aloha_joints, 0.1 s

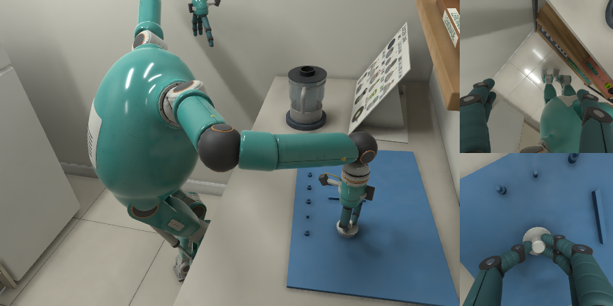R joints 124 125 -117 94 101 -78 -46, 321 -626 44, -1 0 -100, 81 59 0, 11, tips 0 -14 144, 12 15 146, -12 15 146. L joints 153 95 -85 131 -45 102 -19, 287 236 278, 0 0 -100, 0 -100 0, 126, tips 0 75 145, 12 -74 147, -12 -74 147. Torso joints 416. Base. Camera -142 -1112 767, 27 75 -60, 91 -40 -9
[2.674, 1.662, -1.491, 2.281, -0.782, 1.772, -0.330, 1.00, 0.000, 0.075, 0.145, 0.012, -0.074, 0.147, -0.012, -0.074, 0.147, 2.161, 2.187, -2.042, 1.648, 1.767, -1.359, -0.800, 0.09, 0.000, -0.014, 0.144, 0.012, 0.015, 0.146, -0.012, 0.015, 0.146, 0.416, 0.000, 0.000, 0.000]

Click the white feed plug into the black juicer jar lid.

[2.674, 1.662, -1.491, 2.281, -0.782, 1.772, -0.330, 1.00, 0.000, 0.075, 0.145, 0.012, -0.074, 0.147, -0.012, -0.074, 0.147, 2.161, 2.187, -2.042, 1.648, 1.767, -1.359, -0.800, 0.00, 0.000, 0.008, 0.134, 0.012, -0.003, 0.139, -0.012, -0.002, 0.139, 0.416, 0.000, 0.000, 0.000]
